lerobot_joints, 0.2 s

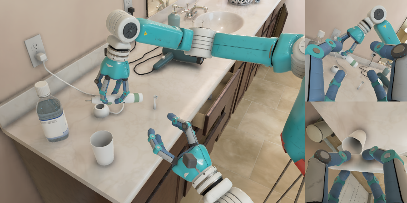R joints 61 57 -29 79 -107 98 59, 577 -380 221, 27 12 -95, -81 57 -16, 31, tips 0 -20 122, 22 0 122, 0 24 122, -24 0 123. L joints 38 0 -40 97 -138 15 -27, 461 -166 277, 42 -87 26, -34 11 93, 61, tips 0 37 123, 37 0 123, 0 -37 123, -37 0 123. Torso joints 507. Camera 563 228 691, -14 -76 -63, -98 19 -1
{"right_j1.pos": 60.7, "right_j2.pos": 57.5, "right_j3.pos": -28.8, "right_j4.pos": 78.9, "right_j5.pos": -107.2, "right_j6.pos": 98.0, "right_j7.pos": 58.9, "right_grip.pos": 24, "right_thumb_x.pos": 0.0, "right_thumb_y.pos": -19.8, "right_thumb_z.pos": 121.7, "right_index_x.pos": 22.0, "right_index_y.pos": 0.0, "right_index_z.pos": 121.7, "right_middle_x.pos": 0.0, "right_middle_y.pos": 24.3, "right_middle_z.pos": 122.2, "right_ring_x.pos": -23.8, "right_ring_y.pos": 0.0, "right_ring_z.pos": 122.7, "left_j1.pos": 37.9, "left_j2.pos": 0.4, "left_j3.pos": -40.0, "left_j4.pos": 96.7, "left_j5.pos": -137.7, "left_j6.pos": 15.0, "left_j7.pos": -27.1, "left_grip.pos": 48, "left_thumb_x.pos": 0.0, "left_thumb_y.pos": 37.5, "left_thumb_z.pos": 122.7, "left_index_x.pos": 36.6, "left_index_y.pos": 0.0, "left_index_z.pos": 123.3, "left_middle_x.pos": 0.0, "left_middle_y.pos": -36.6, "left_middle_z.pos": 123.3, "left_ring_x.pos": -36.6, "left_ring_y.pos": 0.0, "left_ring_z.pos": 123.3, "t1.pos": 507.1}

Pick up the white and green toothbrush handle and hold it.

{"right_j1.pos": 58.8, "right_j2.pos": 57.2, "right_j3.pos": -25.2, "right_j4.pos": 85.1, "right_j5.pos": -109.4, "right_j6.pos": 98.8, "right_j7.pos": 71.9, "right_grip.pos": 13, "right_thumb_x.pos": 0.0, "right_thumb_y.pos": 7.2, "right_thumb_z.pos": 104.7, "right_index_x.pos": -14.0, "right_index_y.pos": 1.0, "right_index_z.pos": 94.8, "right_middle_x.pos": -1.0, "right_middle_y.pos": -14.7, "right_middle_z.pos": 93.2, "right_ring_x.pos": 16.2, "right_ring_y.pos": 1.0, "right_ring_z.pos": 90.7, "left_j1.pos": 34.8, "left_j2.pos": -3.8, "left_j3.pos": -39.2, "left_j4.pos": 94.6, "left_j5.pos": -141.6, "left_j6.pos": 10.9, "left_j7.pos": -29.1, "left_grip.pos": 48, "left_thumb_x.pos": 0.0, "left_thumb_y.pos": 38.1, "left_thumb_z.pos": 122.9, "left_index_x.pos": 37.0, "left_index_y.pos": 0.0, "left_index_z.pos": 123.4, "left_middle_x.pos": 0.0, "left_middle_y.pos": -37.0, "left_middle_z.pos": 123.4, "left_ring_x.pos": -37.0, "left_ring_y.pos": 0.0, "left_ring_z.pos": 123.4, "t1.pos": 508.0}
